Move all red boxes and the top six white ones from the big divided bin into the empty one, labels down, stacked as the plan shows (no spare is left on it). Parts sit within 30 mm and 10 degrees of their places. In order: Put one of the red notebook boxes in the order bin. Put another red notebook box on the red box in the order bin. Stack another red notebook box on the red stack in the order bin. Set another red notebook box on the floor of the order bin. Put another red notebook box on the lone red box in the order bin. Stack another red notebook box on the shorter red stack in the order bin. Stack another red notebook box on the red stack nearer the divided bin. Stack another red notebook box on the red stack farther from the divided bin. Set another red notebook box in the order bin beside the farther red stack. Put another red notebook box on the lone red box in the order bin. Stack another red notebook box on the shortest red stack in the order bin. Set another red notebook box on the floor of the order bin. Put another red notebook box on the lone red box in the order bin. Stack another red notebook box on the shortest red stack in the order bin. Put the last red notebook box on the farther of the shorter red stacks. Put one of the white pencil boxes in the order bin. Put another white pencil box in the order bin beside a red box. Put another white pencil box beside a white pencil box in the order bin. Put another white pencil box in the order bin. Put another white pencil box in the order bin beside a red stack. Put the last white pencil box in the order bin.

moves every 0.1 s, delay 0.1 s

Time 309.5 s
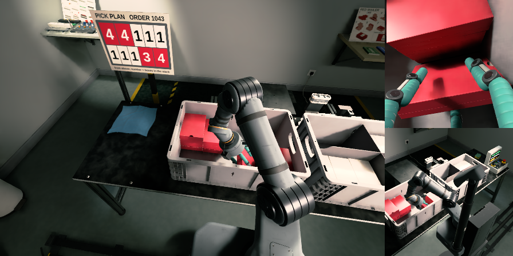C549 R568692360556582491527471408083e535577347 E510549

R498501501500500502536
R498503501500500503500
R499507500501500504500
R499511500501500505500
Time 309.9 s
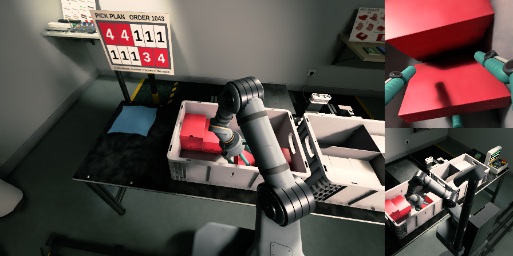C549 R567693361554584492528473408119e535577347 E510549

R499514500500500506500
R501517499500500506500
R503519499501500505500
R504520499501500503500
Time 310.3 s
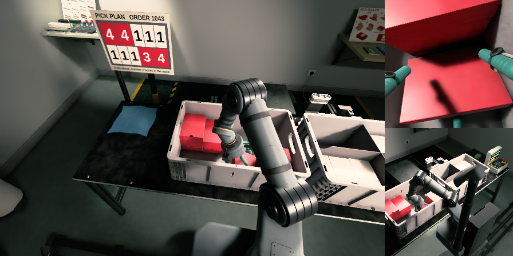C549 R567699361548587492530476408128e539579348 E510549

R504519499
R501512500500500501500
R497504501
R495500501
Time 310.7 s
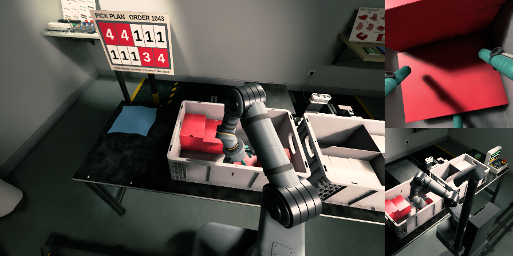C549 R569707360546589493530477407128e540585350 E510549

R494499501
R491499501
R489497502
R487494502
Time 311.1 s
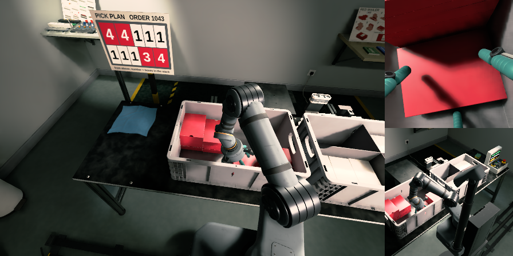C549 R566707361545589493530477407128e538585350 E510549

R488489502
R491480503500500501500
R495470504
R496461504500500502500
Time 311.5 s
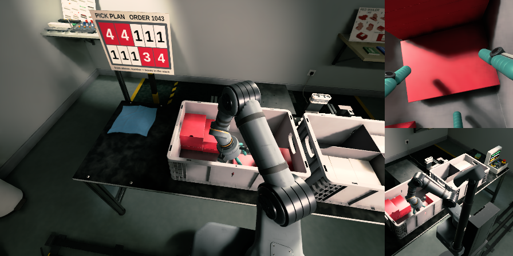C549 R561701362545589493531478407128e535580348 E510549

R495455505500500503500
R494453505500500503500
R494452506500501502500
R495452506500501502500
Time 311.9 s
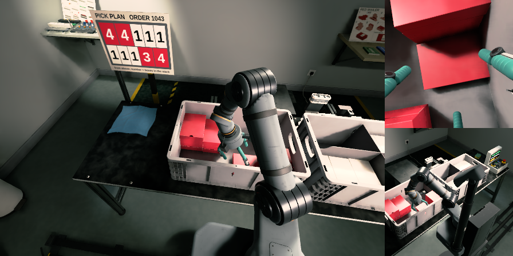C549 R558683364541591494532480407128e539566340 E510549

R494452506500500502500
R494451505500500502500
R494452503500501502500
R491458494499501499500
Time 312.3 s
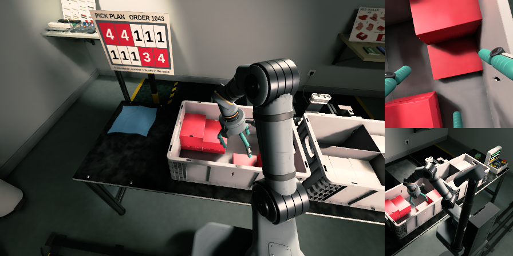C549 R556662366537593495533482407128e542554328 E510549

R489465485499502496500
R489476482499502494500
R491487482499502494500
R495495489
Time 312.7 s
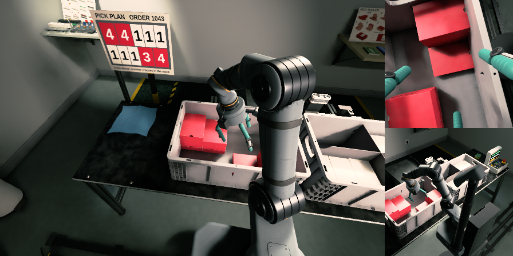C549 R551647362539592494530481407128e541549319 E510549

R499499496
hold
R501501500499500500500
hold
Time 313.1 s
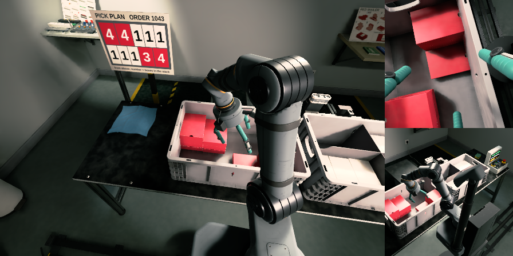C549 R550646358542591493529479406128e539548318 E510549

hold
B500499500
B500496500
B500492500
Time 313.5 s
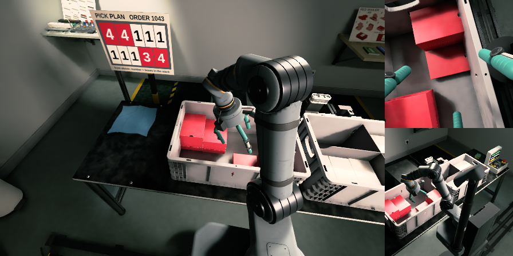C549 R550646359542590492529479407128e539549318 E510549

B501486500
B501480500
B501474500
B501469500
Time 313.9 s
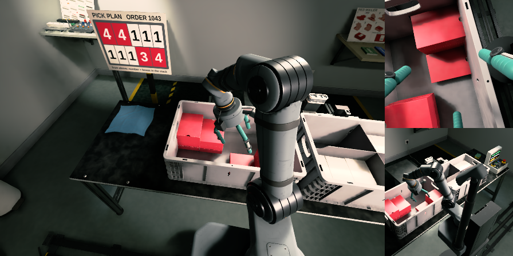C549 R550646358542590492529479407128e540549318 E510549

B501464500
B501458500
B501453500
B502449500
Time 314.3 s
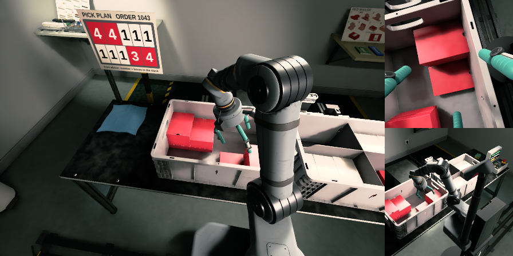C549 R550646358542590492529479407128e540549318 E510549

B502446500
B502442500
B502438500
B502434500
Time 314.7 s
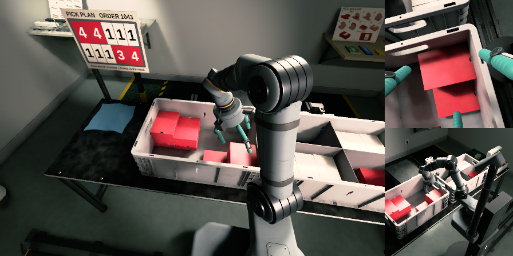C549 R550646359542590492529479407128e540549318 E510549

B502432500
B502430500
B503428500
B503427501
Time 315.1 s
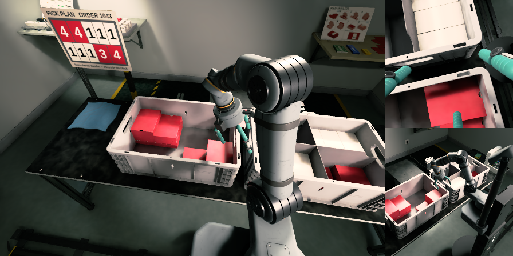C549 R550646359542590492529479407128e539549318 E510549

B502426501
B502425500
B502425500
B503426500
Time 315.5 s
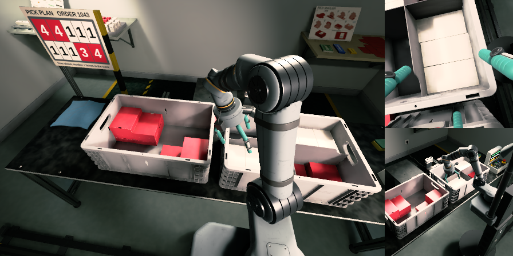C549 R550646359542590492529479407128e539549318 E510549

B503428500
B502429500
B502431500
B502433500
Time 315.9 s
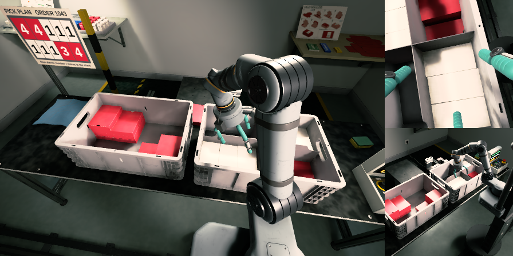C549 R550646358542591492529479407128e539549318 E510549

B502436500
B502439500
B502443500
B502447500
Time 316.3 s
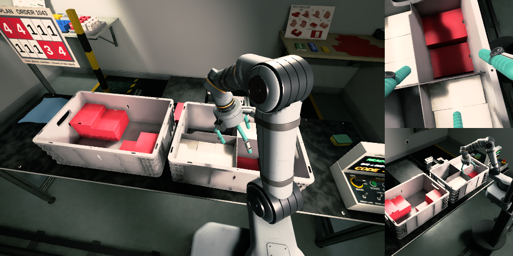C549 R550646359542591492529479407128e539549318 E510549

B501451500
B501455500
B501460500
B501466500
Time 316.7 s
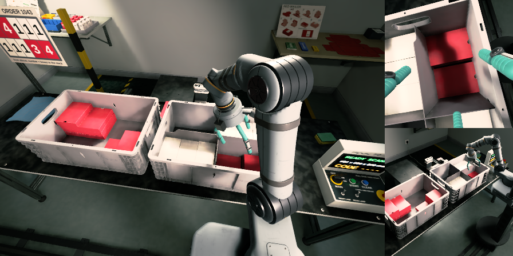C549 R550646359542591493529479407128e539549318 E510549

B501472500
B501477500
B501482500
B500488500
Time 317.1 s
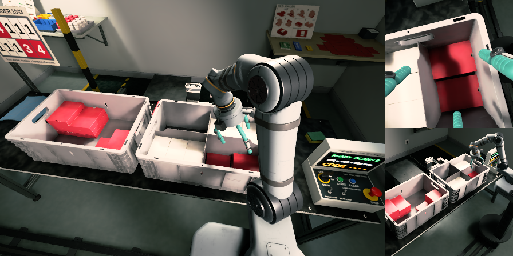C549 R550646359542591493529479407128e539549318 E510549

B500494500
hold
hold
hold
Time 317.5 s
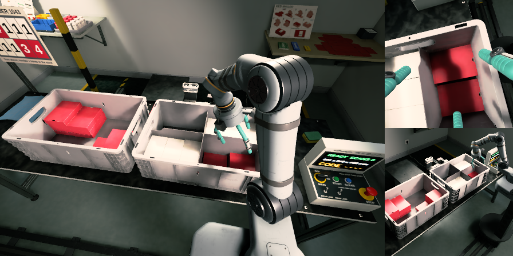C549 R550646359542591493529479407128e539549318 E510549

hold
hold
hold
R496515501501500504460
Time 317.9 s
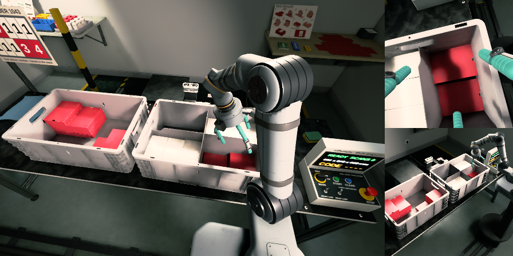C549 R550646359542591492529479407128e539549318 E510549

R491530501501500508460
R488542501502500512460
R486547502503500514460
R485549502503500515460
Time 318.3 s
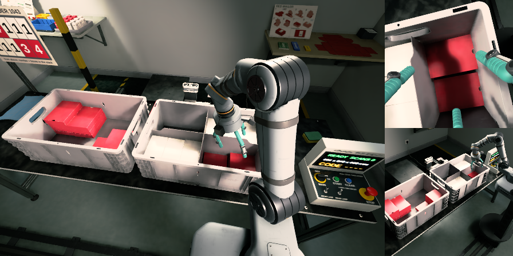C549 R547657359533594494530483406114e540550321 E510549

R485550502503500516500
R485550502503500516500
R486547502503500515500
R490540501502500511500
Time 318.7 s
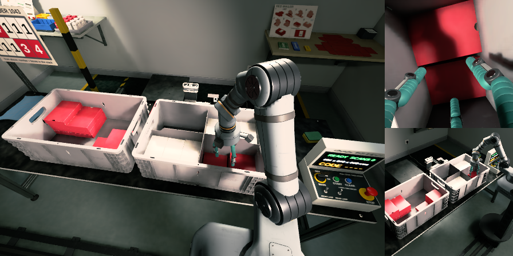C549 R541679360513599498533494406079e542557331 E510549

R495534501502500507500
R499529500501500505500
R502526499
R505520499
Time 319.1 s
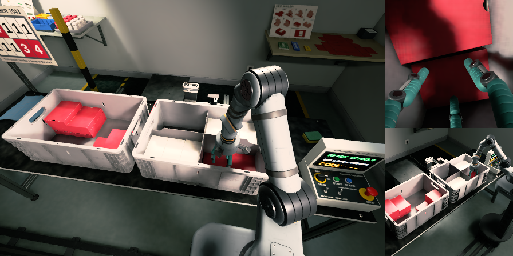C549 R538694360501600500533499406075e544566340 E510549

R506513499
R509507498
R510503497
R507500498
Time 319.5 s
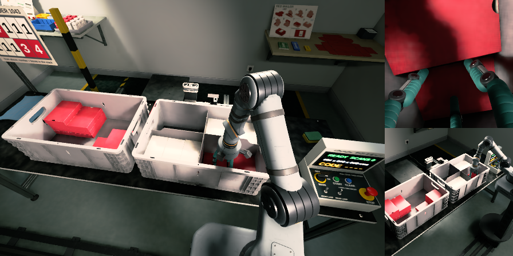C549 R541701360500600500533500406075e545571344 E510549

hold
hold
hold
R503499498499500497500
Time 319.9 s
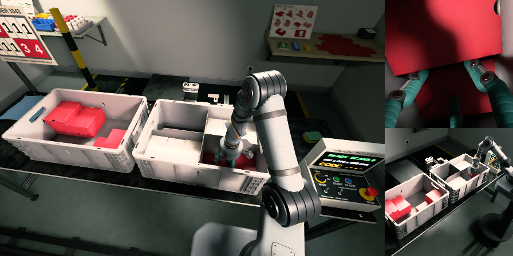C549 R542701360500600500533500406074e547571343 E510549

R503496498499500495500
R503493498498501492500
R504490498497501489500
R505487498497501486500
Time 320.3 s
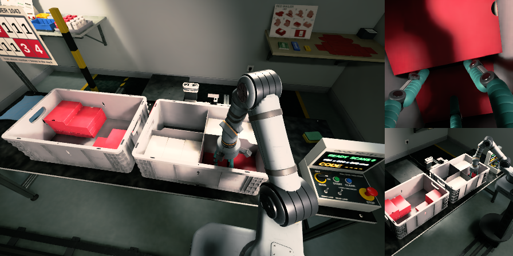C549 R542699360508600499533496406074e543570343 E510549

R507484498497501484500
R509482497497501483500
R512482497497500482500
R514483496497500482500
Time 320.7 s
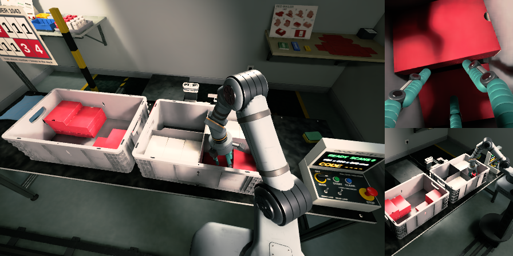C549 R543692360530595494531484406073e534569341 E510549

R517484496498501483497
R519485496498501483509
R522486496497501482500
R524489496497500482500
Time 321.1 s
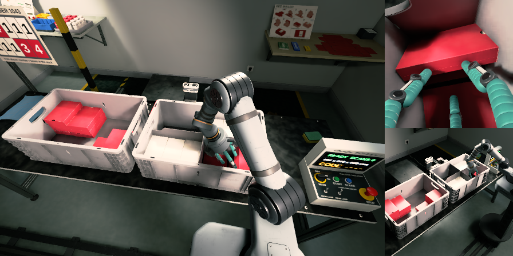C549 R548685359552585490526474407073e525570341 E510549

R525491495497500483500
R527493495497500483500
R527494495497501483500
R518493497498501486500
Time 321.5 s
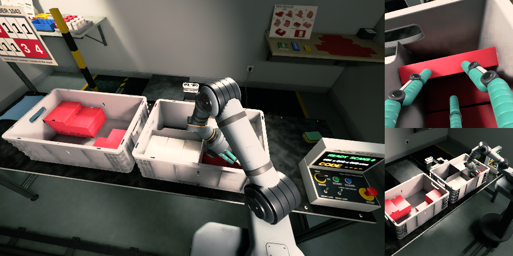C549 R557680357572569487518464409073e519576344 E510549

R507492499499500491500
R501493500500500495497
hold
hold
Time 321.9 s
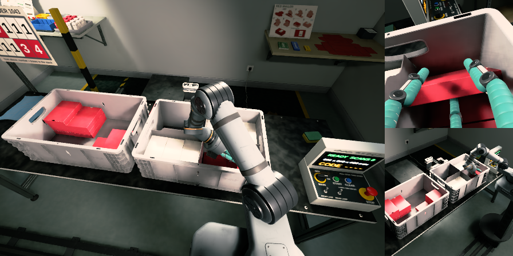C549 R560677356579559485513460409072e515580345 E510549

hold
hold
hold
R502503500501500504500
R504506499501500508503
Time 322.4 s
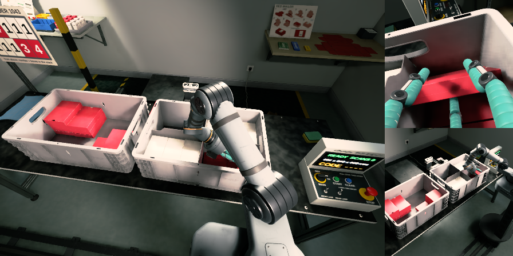C549 R560677356579560486513460409072e515580345 E510549

R506507498501500510500
R506507499502500511500
R505508499502500510500
R504509499501501510500
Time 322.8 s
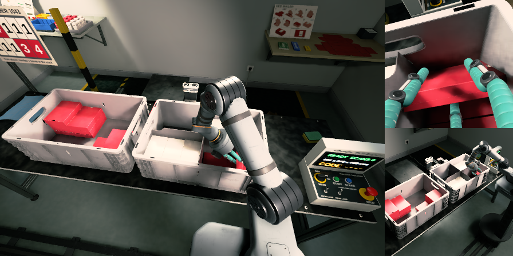C549 R562680356569571488519466408075e522575343 E510549

R503510500501500510500
R503509500502500510500
R501506499
hold
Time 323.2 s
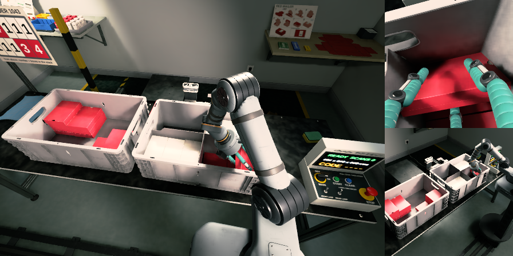C549 R563684356559580489523471407075e529571342 E510549

hold
hold
R501499500500500501460
R501499500500500501460
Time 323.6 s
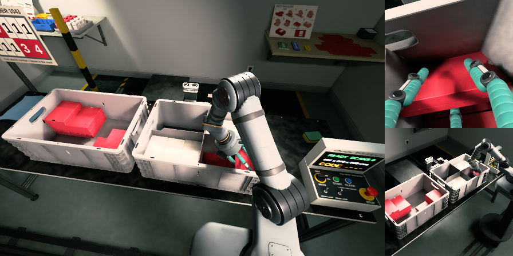C549 R563684355558580489524471407075e530571342 E510549

R501500500500500500460
R500501500500500500460
R500500500500500500460
R500500500500500500460
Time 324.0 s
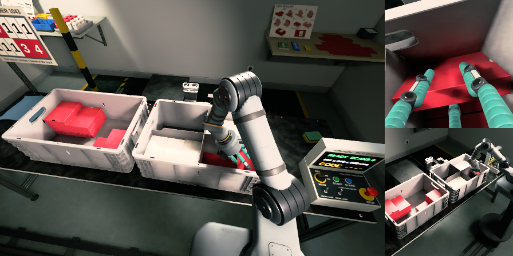C549 R563684356558581490524471407051e531571342 E510549

hold
hold
hold
hold
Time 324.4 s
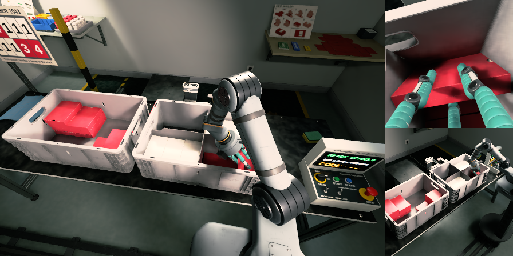C549 R563684356559580489523471407046e530571342 E510549

R499499501
R497491501
R496480501
R495474500
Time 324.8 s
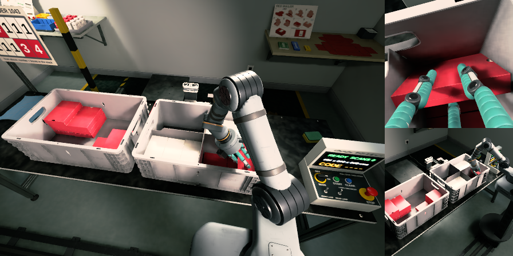C549 R562681356558581490524471407045e531570341 E510549

R496470500
R497462501
R498454501
R498448501
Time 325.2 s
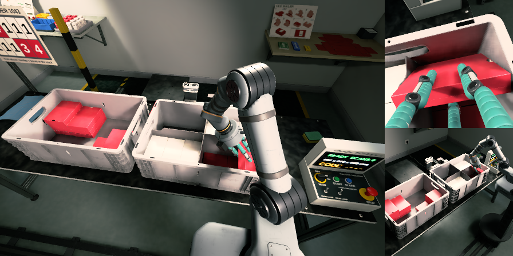C549 R561667356557581490524471407045e533561334 E510549

R499445501500500498500
R499445501
R497446502
R487452507
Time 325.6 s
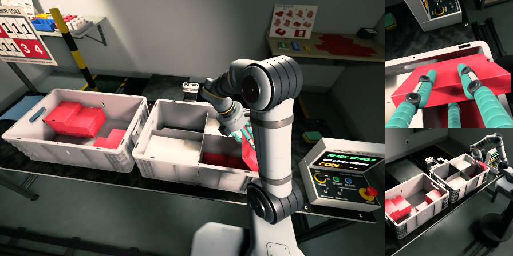C549 R560643356557582490524471407045e537551321 E510549

R475462514
R464479521500499498500
R460495524500498498500
R465502521
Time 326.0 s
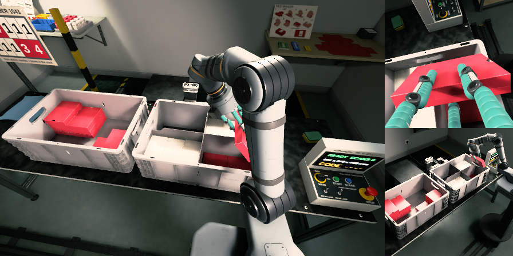C549 R548630363557581489525471408045e533550320 E510549

R474502515
R486501508501499500500
hold
hold
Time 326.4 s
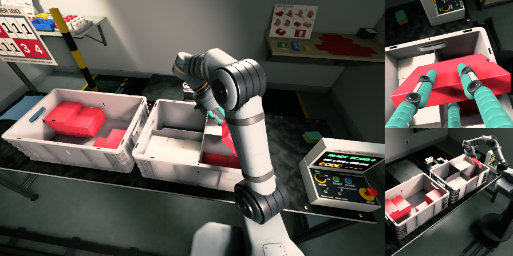C549 R539631368558581490525471408045e524555326 E510549

hold
B500502500
B500506500
B499512500
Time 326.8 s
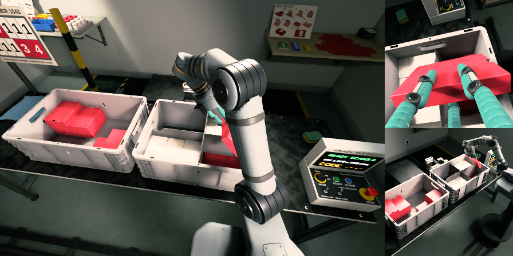C549 R539631368558581491526471408045e523555326 E510549

B499519500
B500526500
B499533500
B498538500
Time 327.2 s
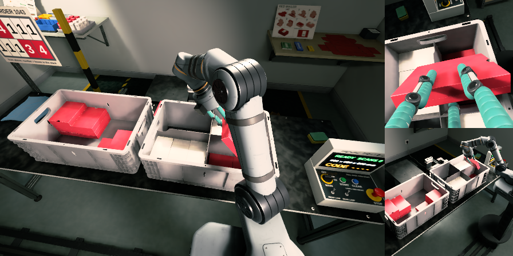C549 R539631368558581491526471408045e525554326 E510549

B499543500
B499548499
B498554499
B498558500
